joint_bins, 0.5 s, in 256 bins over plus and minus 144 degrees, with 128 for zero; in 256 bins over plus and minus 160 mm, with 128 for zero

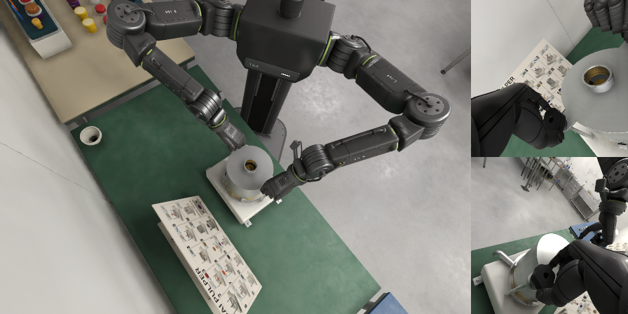R joints 117 43 -119 123 106 -36 -9, 410 -48 1025, 0 -2 -100, 19 98 -2, 18, tips 10 17 104, 13 59 105, 5 37 59, -8 33 53, -18 33 48. L joints 115 46 -120 109 92 -39 18, 524 114 1027, -1 1 -100, -70 72 2, 19, tips 13 -17 104, 13 -61 105, 6 -36 58, -8 -33 53, -17 -33 48. Torso joints 736. Base. Camera 775 11 1844, -36 -4 -93, -30 95 7

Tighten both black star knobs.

127 123 132 137 96 105 197 10 129 129 127 128 127 128 128 128 126 128 128 125 128 128 126 116 123 143 110 153 104 71 13 128 128 128 128 128 128 128 128 126 128 128 125 128 127 125 128 128 128 128
